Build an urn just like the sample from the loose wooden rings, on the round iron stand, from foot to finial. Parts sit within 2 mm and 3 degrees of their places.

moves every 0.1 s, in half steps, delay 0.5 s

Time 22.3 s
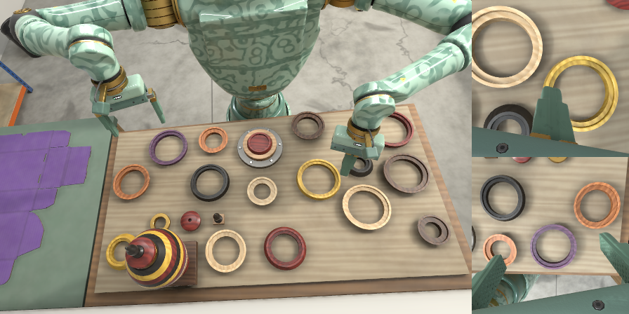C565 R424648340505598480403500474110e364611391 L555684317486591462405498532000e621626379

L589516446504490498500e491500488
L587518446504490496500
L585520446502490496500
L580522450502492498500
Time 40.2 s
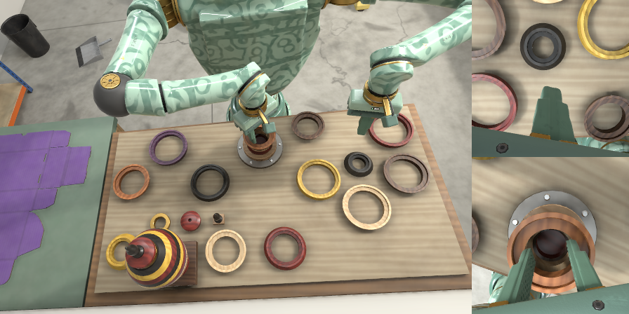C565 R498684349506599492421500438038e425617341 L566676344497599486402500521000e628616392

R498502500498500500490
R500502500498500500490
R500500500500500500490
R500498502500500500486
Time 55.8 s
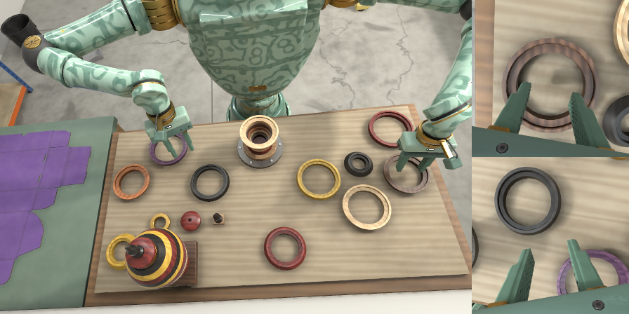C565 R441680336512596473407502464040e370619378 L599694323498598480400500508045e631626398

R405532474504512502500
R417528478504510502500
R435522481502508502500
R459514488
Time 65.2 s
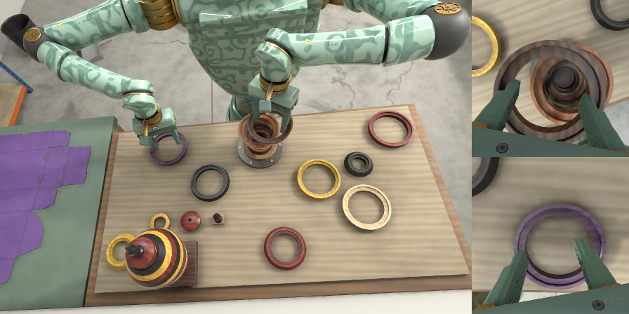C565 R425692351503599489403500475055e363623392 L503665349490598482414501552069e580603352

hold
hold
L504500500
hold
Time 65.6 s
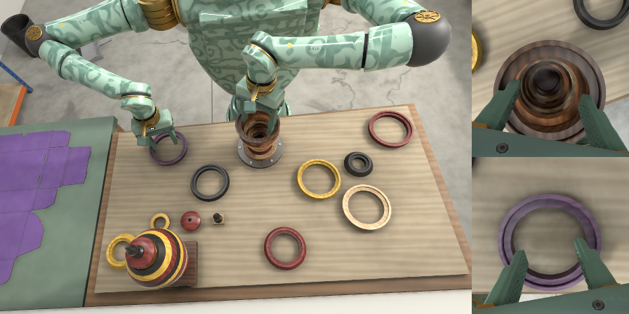C565 R423696353503599490403500476055e362624395 L497668350489598482415500553069e574604350

hold
L500498502
hold
L500502502
L500510502
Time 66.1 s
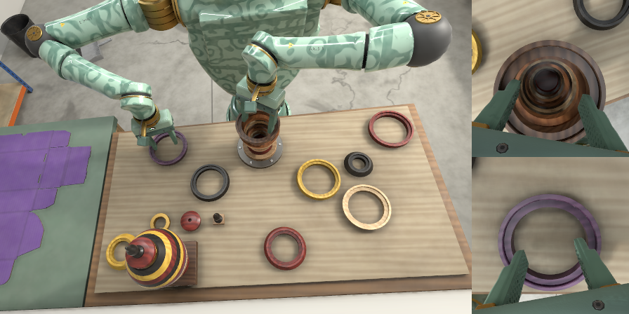C565 R423695353503599490403500476055e362624395 L497668350489598482415500553069e575604350

L500514502
L500510500
L500508500
L500508502
L500508502
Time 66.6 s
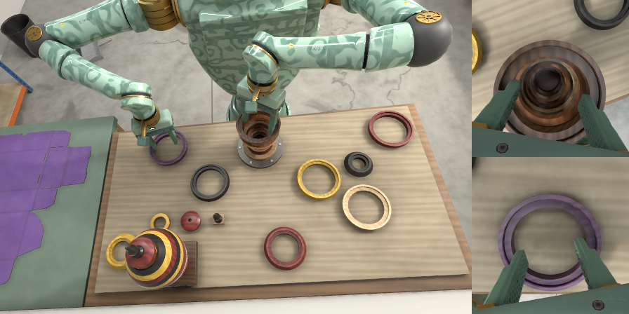C565 R423695353503599490403500476055e362624395 L498668350489598482415500553069e575604350

L500506502
hold
hold
L500500500
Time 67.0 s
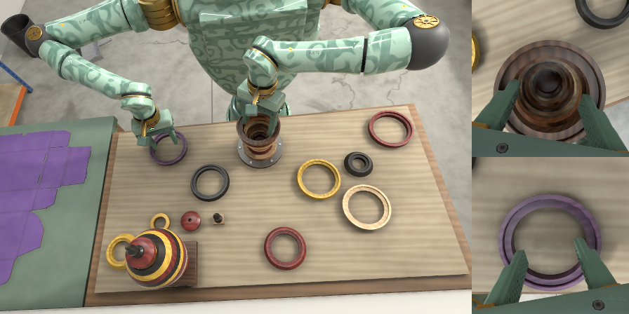C565 R423695353503599490403500476055e362624395 L498671350489598482415500553069e574606350

hold
hold
L500500500500500500490
L500500500500500500490
L500500502500502500487
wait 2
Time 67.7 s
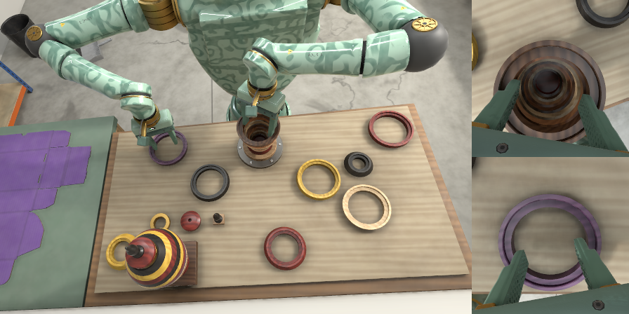C565 R423695353503599490403500476055e362624395 L497672350489598482415500553069e574607350

L502498500
L502486502
L504466506
L522456495500498500500
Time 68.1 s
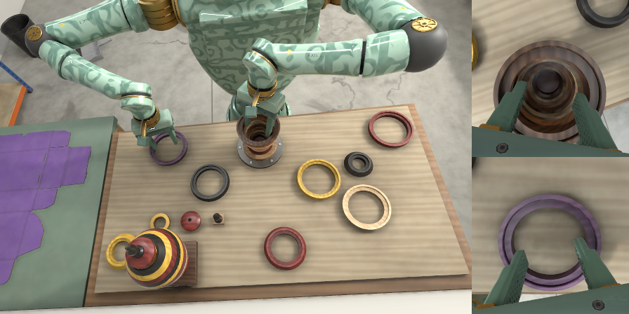C565 R423695353503599490403500476055e362624395 L497672350489598483415500553046e574607350

L551458472500494500500
L574470451500492500500
L587484442500492500500
L589498442500490500500e581524532
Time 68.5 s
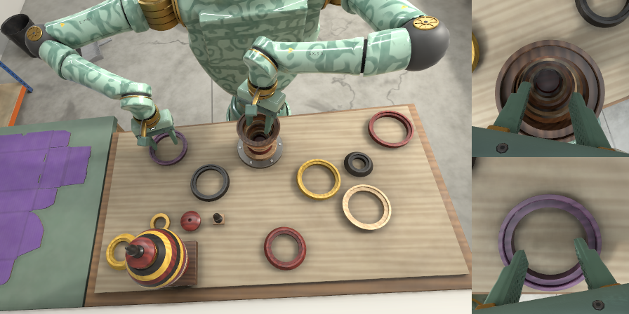C565 R423695353503599490403500476055e362624395 L498670350489598483416500553046e574606350

L591508442500490498500e573532531
L589514442500488498505
L589520442500488500500
L587524444498488498500
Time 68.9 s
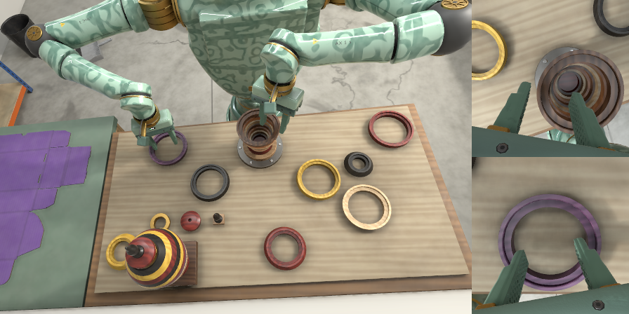C565 R423695353503599490403500476055e362624395 L509662343489598482413500550046e585602354

L587530444498486498500
L583536444500486498500
L581540444500488500500
L577546444498488500500
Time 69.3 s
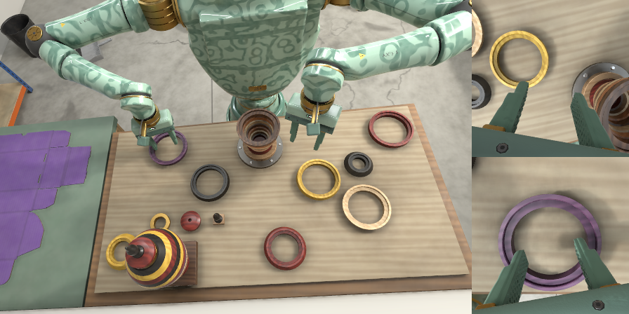C565 R423695353503599490403500476055e362624395 L529664331491598482410499543051e601608361

L575552445498488498500
L567558447500490498500
L559566447500492500500
L544566456498494500500
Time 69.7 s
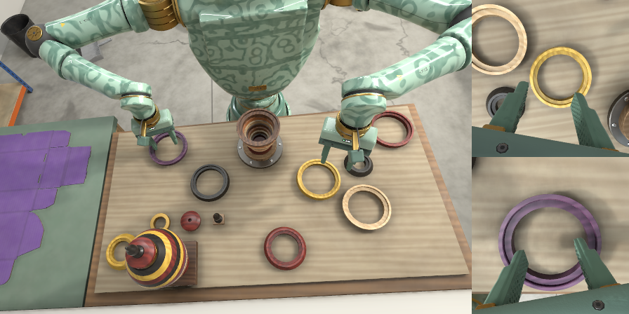C565 R423695353503599490403500476055e362624395 L547672318493598481406500534051e611615368

L530558467498494500500
L515536481
L502514492
L498502498
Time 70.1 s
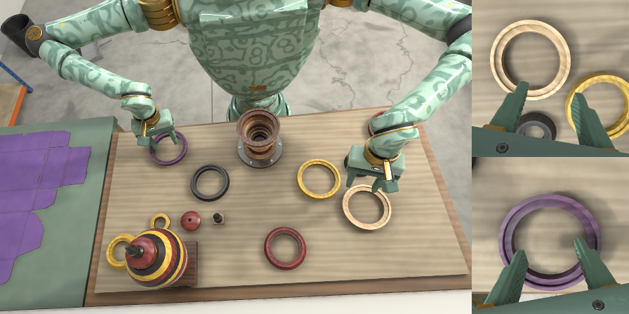C565 R423695353503599490403500476055e362624395 L562684306495598481404500527051e614622370

hold
hold
hold
hold
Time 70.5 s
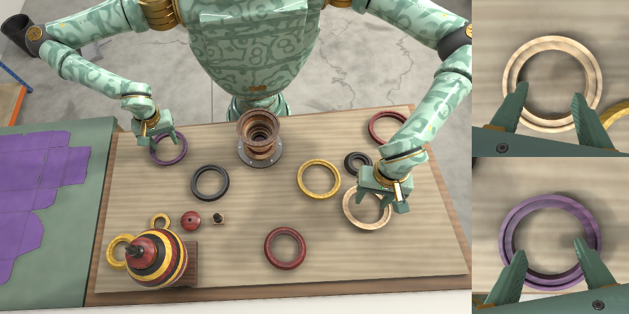C565 R423695353503599490403500476055e362624395 L569694300495598480403500523051e612629369

L498498500
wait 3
L498510500
L496520500
L496522498
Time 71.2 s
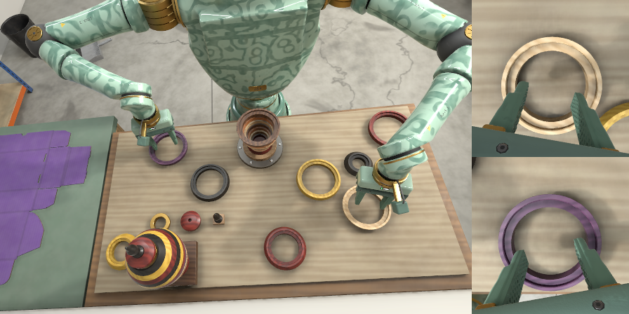C565 R423695353503599490403500476055e362624395 L568694300495598480403500523051e612629369

L498520498
L498514498
L498506500498500500519
L500502500
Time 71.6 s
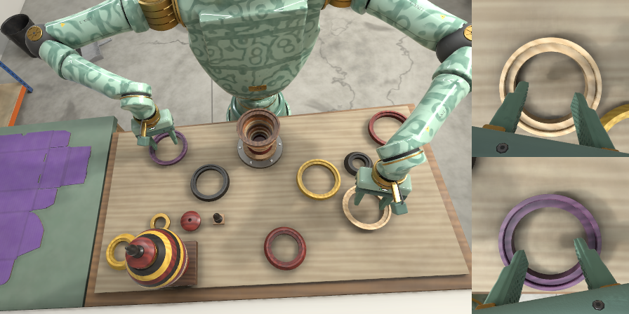C565 R423695353503599490403500476055e362624395 L568696300495598480403500523051e612630369

L500500500500502500525
hold
L500500502500502500500
hold
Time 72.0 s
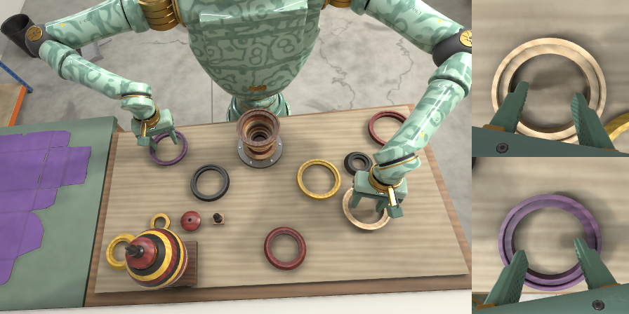C565 R423695353503599490403500476055e362624395 L567699299495598480403500523051e611632368

hold
hold
hold
hold
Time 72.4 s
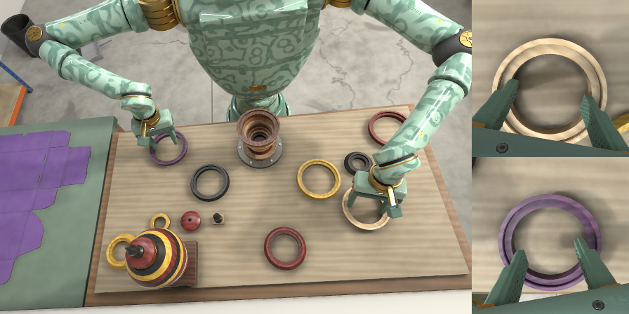C565 R423695353503599490403500476055e362624395 L567700299495598479403500524073e611632368

L502500502
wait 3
L500476502500502500500
L496448504
L486422509500504500500
L473408521500506500500
L456408532500508500500
L442414539502508500500
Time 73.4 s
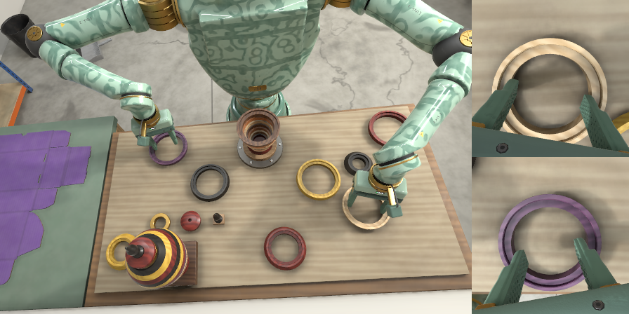C565 R423695353503599490403500476055e362624395 L567699299495598480403500525073e611632368

L432426547502510500500
L423436552500510500500
L419448558500510500500
L415456562500512500500
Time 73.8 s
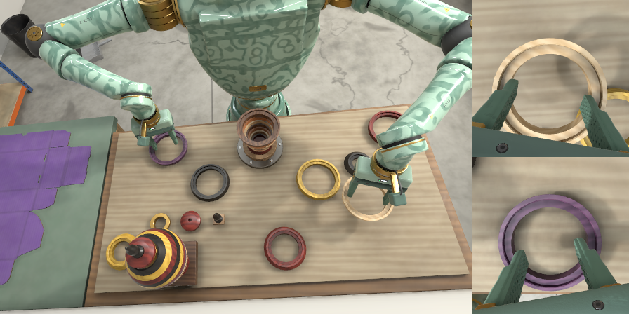C565 R423695353503599490403500476055e362624395 L563682302494598479404500528073e613625369

L413466564502512500500
L411472564502512502500
L409478566500512502500
L409484568500512500500
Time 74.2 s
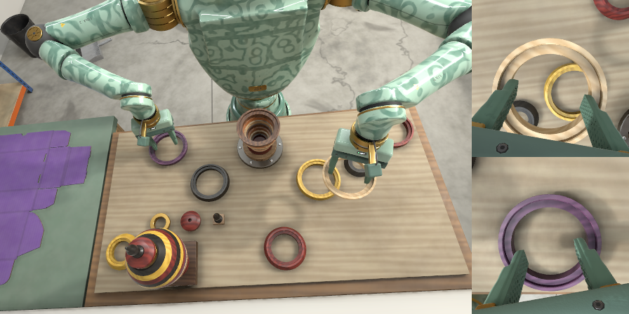C565 R423695353503599490403500476055e362624395 L549668313493598480406501535073e611616368

L411492568502510500500
L411498566502510502500
L411506566500510502500
L415514562500508502500
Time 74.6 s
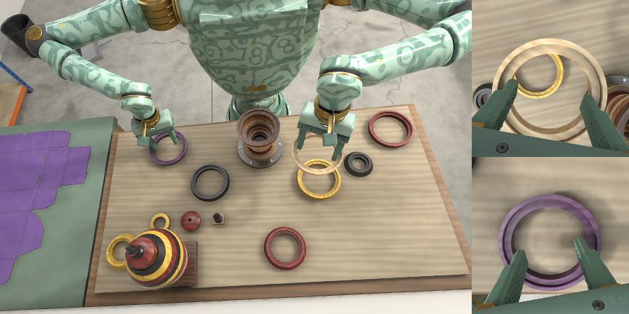C565 R423695353503599490403500476055e362624395 L530661326491598481410500543073e604609363

L432522551
L452522536500504500500
L475514519
hold
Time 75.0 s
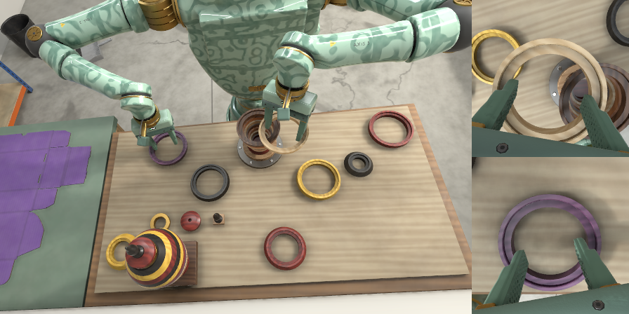C565 R423695353503599490403500476055e362624395 L511660340490598482413500550073e591603356

hold
hold
hold
hold
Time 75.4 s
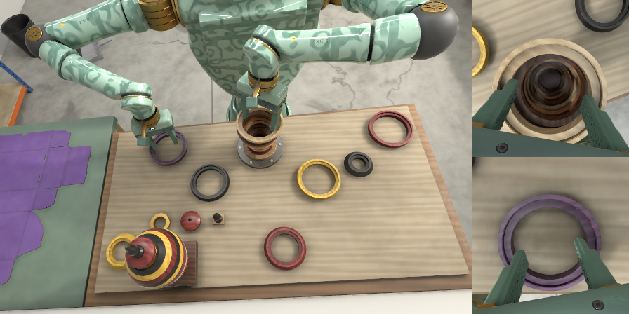C565 R423695353503599490403500476055e362624395 L498664350490598482415501553073e576601352

R502510502 L500506500
R502520502 L500514500
R502522500 L500514500
R502520498 L500510502
R502514498 L500506502
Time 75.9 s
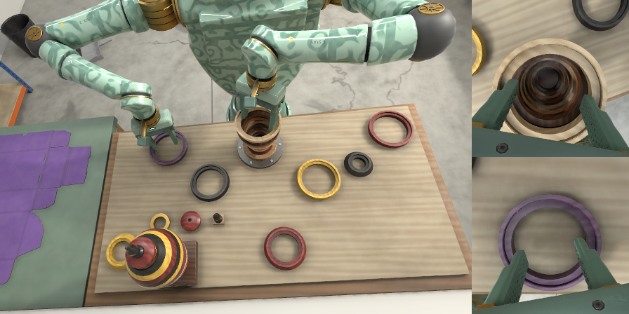C565 R423695353503599490403500476055e362624395 L498664350489598482415501553073e575601351

R500508500500500500519 L500506500
L500506500
R500500502500498500510 L502506502
hold
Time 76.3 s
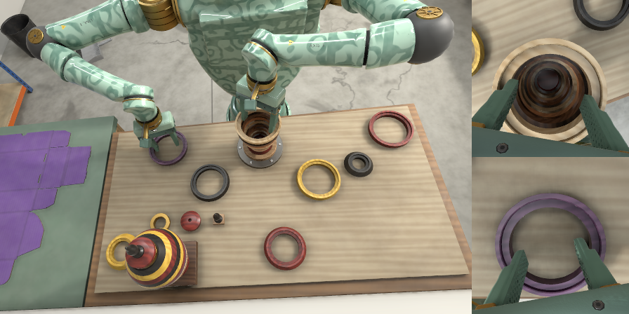C565 R423699353503599490403500476055e362625394 L498667350489598482415501553073e574603351

hold
hold
L500500502500500500490
L500500502500500500490
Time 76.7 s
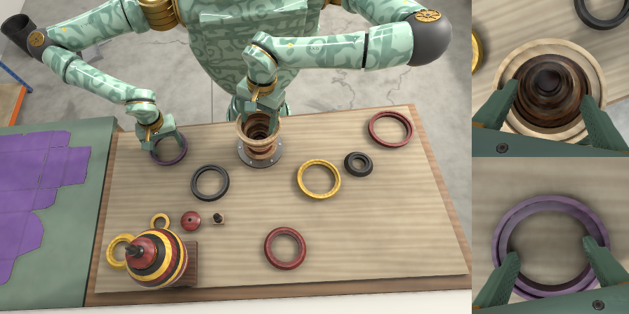C565 R423701352503599490403500476074e363626393 L497668350489598482415501553073e574604350

L500500500500500500490
L500500500500500500487
hold
hold
R506492500500498500500 L502488504
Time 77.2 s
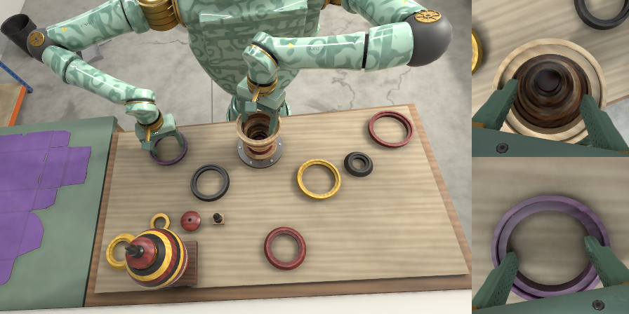C565 R423701352503599490403500475078e363626393 L498668350489598482415500553066e574604350

R516480499 L506466506
R528462499498496500500 L526454497500498500500
R542446500498494500500 L557460477500494500500
R552436498500492502500 L585474470502490500500
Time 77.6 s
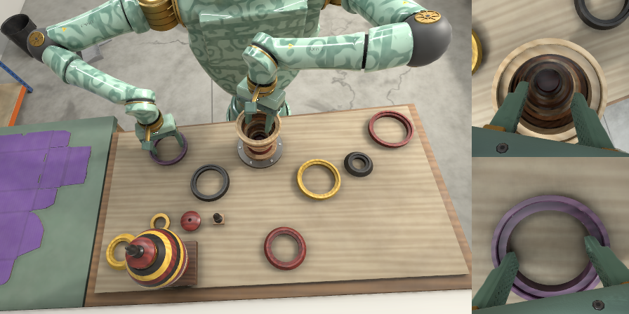C565 R423701352503599490403500475078e363626393 L498669350489598482415500553050e574604350

R554430497502492502500 L603486477502488500500
R556430499500490500500 L609498489500486500500e602518549
R556430499500488500500 L610504499500484500500
R556432499500488500500 L610512507500482498506
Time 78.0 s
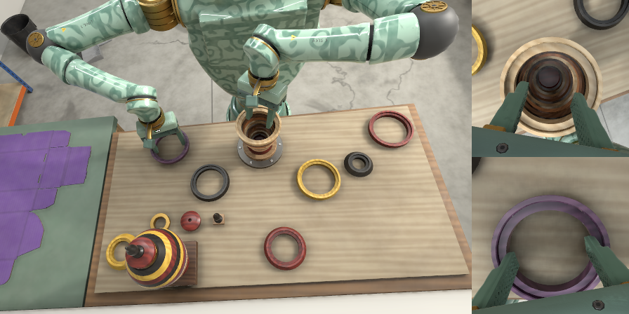C565 R427697352503599490404500473078e363625391 L500663350489598482415501553050e577600352

R560434497500488500500 L612518511500482498500
R564438497500486500500 L610522513500482498500
R566440499500486500500 L607524517500480498500
R570444497500486500500 L605530521500480500500
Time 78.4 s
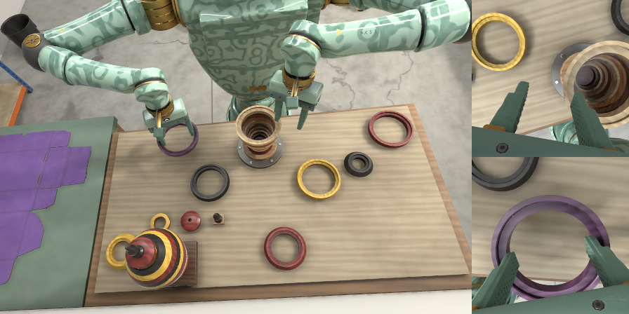C565 R438682352503599490406500467078e369619380 L520659345490598481411500545050e598601361

R574450497500486500500 L603534523500480500500
R580460498500486500500 L603538525502480498500
R582470496500486498500 L601542525502480498500
R584484496500488498500 L597546525500482498500
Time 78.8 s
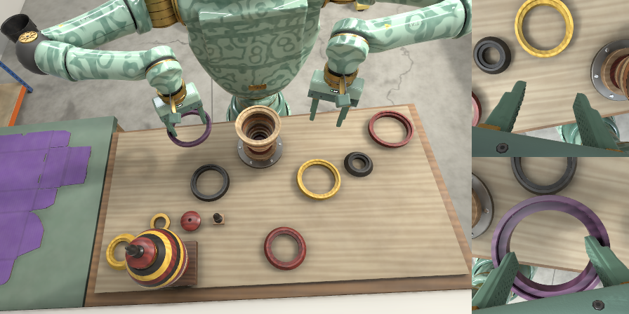C565 R451668351504599490409500458078e378609368 L544663347493598480406500533056e617607377

R588496498500488498500 L593552526500484498500
R586510498500490500500 L587560526500486498500
R580522496500492500500 L581568526500486500500e504524584
R568528495500494498500 L567566523500488500500e499518566
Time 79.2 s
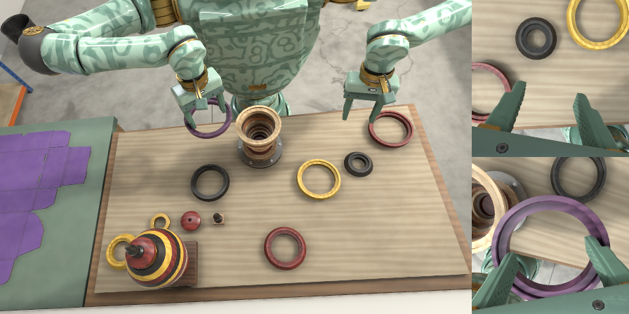C565 R468657350505599491414499449078e393599358 L566670351495598480402499519056e631615399

R552528496500494498500 L545556516500492498500e498512540
R530520499 L526538509
R512510501 L510518504
hold
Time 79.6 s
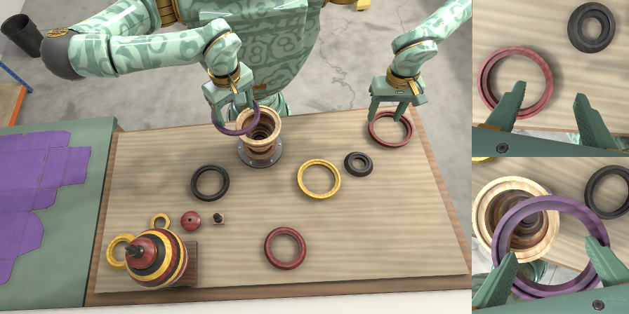C565 R486656350505599491419499442078e411595349 L586682357498598479400500507056e636622421

hold
hold
hold
L498498500
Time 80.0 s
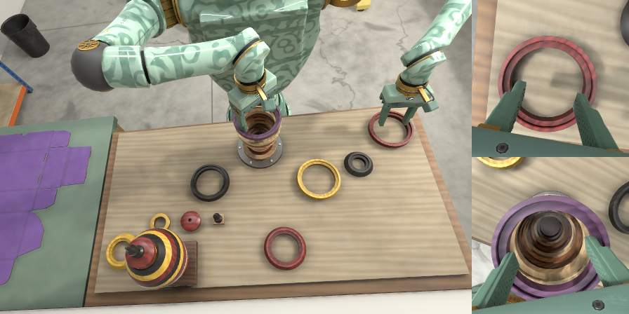C565 R498662349506600492421500438078e423599345 L597694360500598480400500501056e636625430

hold
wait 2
R498506502 L500510498
R498514502 L500520494
R498514500 L500522494
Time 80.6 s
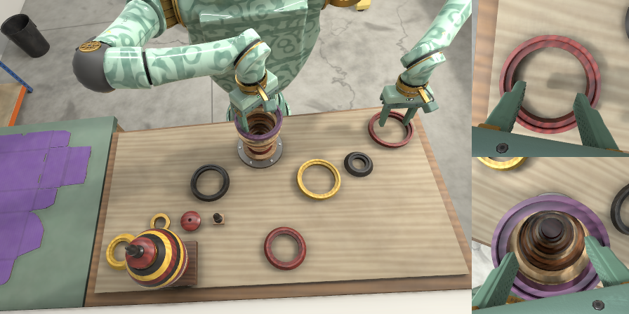C565 R498662349506599492421500439078e424599345 L597694360500598480400500501056e636625431

R500510500 L500520496
R500506500 L500514498
R500506502 L500508500498500500519
R500506502
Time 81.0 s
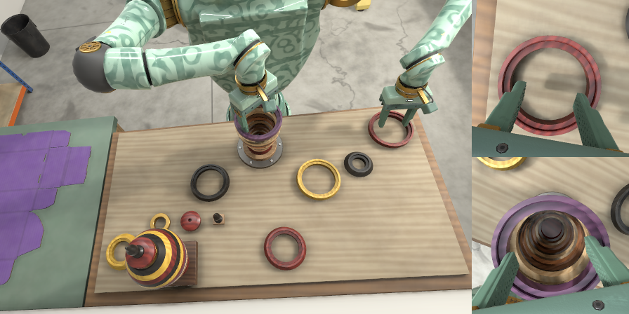C565 R498663349506599492421500438078e424600345 L597696360500598480400500500056e636625430

R500506502 L498500500500500500526
L500498500500502500500
hold
R498500500
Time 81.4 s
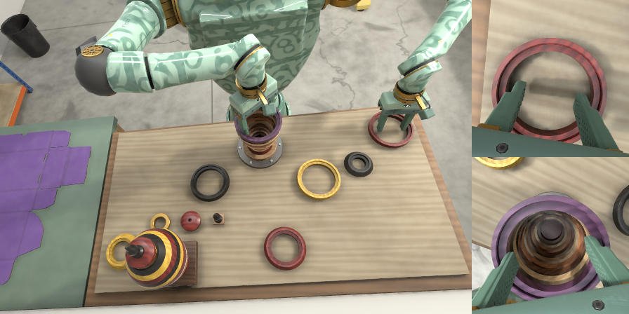C565 R498665349506599492421500439078e424601344 L597700359500598479400500500056e636625427

hold
hold
hold
hold
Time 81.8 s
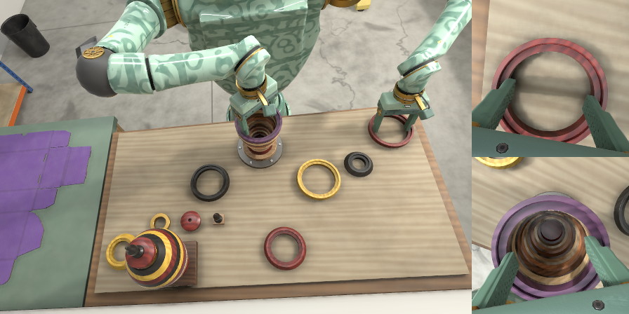C565 R498666349506599492421500439078e424602344 L597700358500598479400500501080e636625427

hold
R498502500
hold
L498500500
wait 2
R498502500498500500490
R498502500498500500490
R498502500500500502490
R500498502500500502487
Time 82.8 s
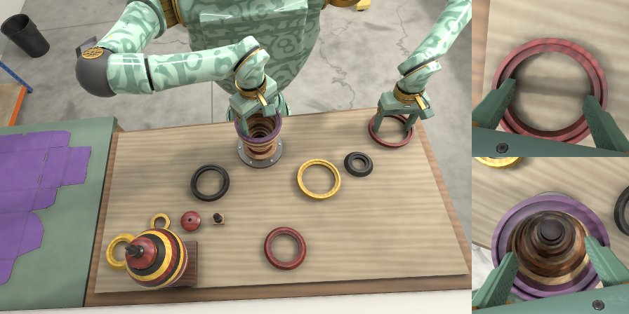C565 R498666349507599492421500439078e423602344 L597700359500598479400500501080e636625427

hold
hold
L500498500
R500488502 L488488493500502500500
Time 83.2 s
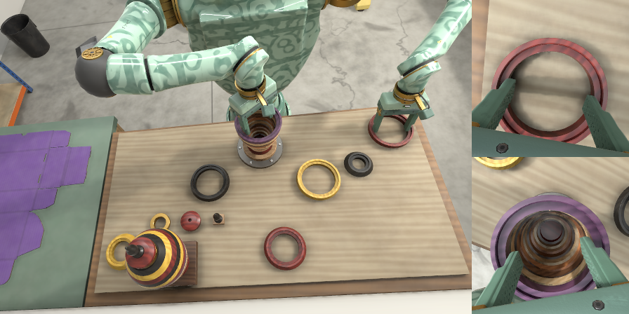C565 R498667349507599491421500439068e423603344 L597700358500598479400500501080e636625427

R498472504 L475472483500504500500
R484466501 L453452472500506500500
R466470496500502500500 L438434465500508500500
R446474491500506498500 L427426467500512500500
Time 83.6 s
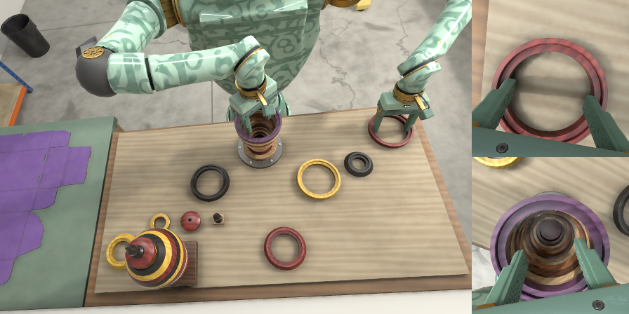C565 R498667349506599491421500439055e424602344 L597700358500598479400500501080e636625427

R430478489500510498500 L423422470500514500500
R423484486500512500500 L421422474500514500500e484468419
R421488486498512502500 L421424478500514502500e480458423
R421492486498512500500 L419426480500516502500
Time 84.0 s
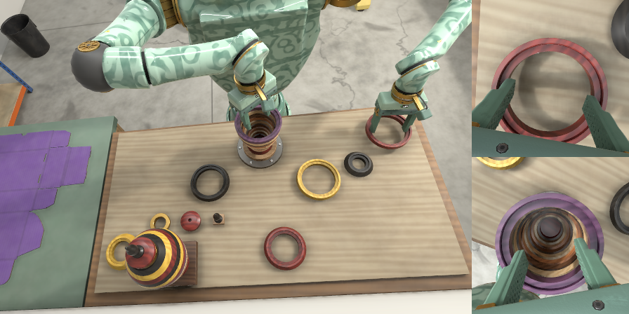C565 R497662349506599491421499438055e422599345 L592694355499598479400500504080e636624422

R421496486500514500500 L415430484500518500500
R419500486500514500500 L408434488500518500500
R420506488498514500500 L406438490500518500500
R422510488498514500500 L404446494500518500500
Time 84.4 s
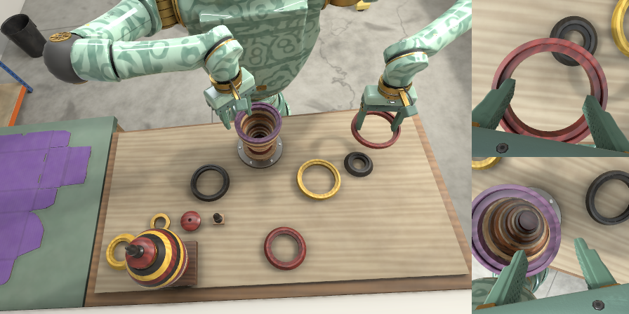C565 R483657347507599491417500444055e407597350 L576678349498598479401500514080e633620405

R423514486500514502500 L400454497500518502500
R423518486500514502500 L394464501500516502500
R425522486498514500500 L392474505500516502500
R427524487498512500500 L389486509498516502500
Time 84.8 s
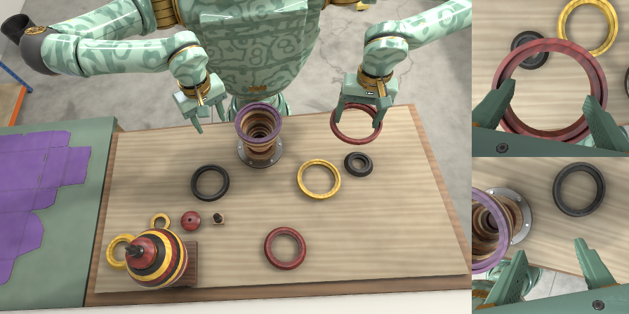C565 R466656344506599489412500452055e391599359 L557663345495598480403500526080e625609388

R434526489498508500500 L389498515498516502500
R448524490500506500500 L393512517500514500500
R462518492500504500500 L397524517500512502500
R478510495 L413528516500510502500
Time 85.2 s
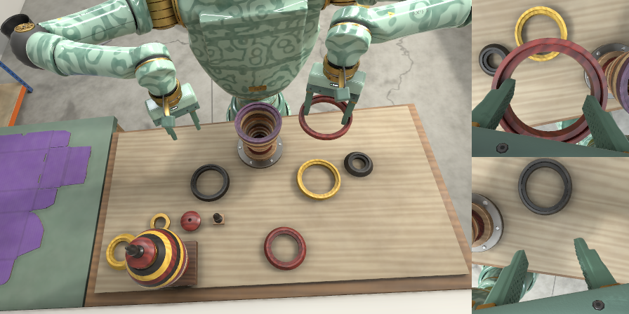C565 R449660341505599488408500462055e378605370 L536653344492598481408500538080e610598372

R494502500498502502500 L435528515
L463518510500504502500
R502498502 L488508503
hold
